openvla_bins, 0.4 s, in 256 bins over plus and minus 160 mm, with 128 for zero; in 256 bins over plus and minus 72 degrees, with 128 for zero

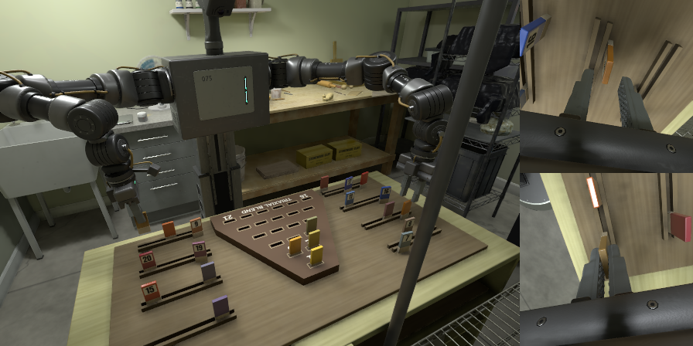R -332 123 760, 15 85 50, 40 41 -82, 7. L 463 68 846, -7 91 41, 46 39 -79, 30. Base. Camera 571, -4 -89 -46

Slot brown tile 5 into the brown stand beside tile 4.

179 111 118 128 128 128 13 128 128 128 128 128 128 69 128 128 128
